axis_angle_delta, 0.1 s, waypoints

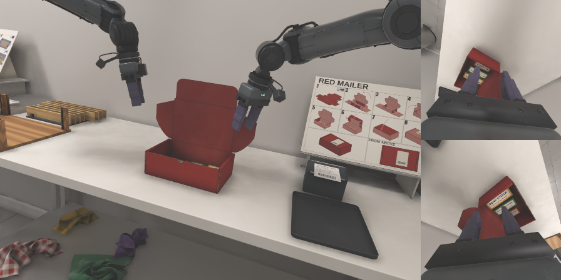R 214 -163 200, 8 22 -97, -86 51 4, 47. L 213 192 214, 5 -25 -97, 94 35 -4, 47. Base. Camera -574 -298 398, 91 27 -31, 31 -94 11

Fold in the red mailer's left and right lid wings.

right position: 0.6 -1.9 2.0; rotation: 0.15 -0.17 0.97 14.9
left position: 1.3 -0.6 1.0; rotation: -0.15 -0.16 -0.98 12.3
base: -0.1 0.0 0.0
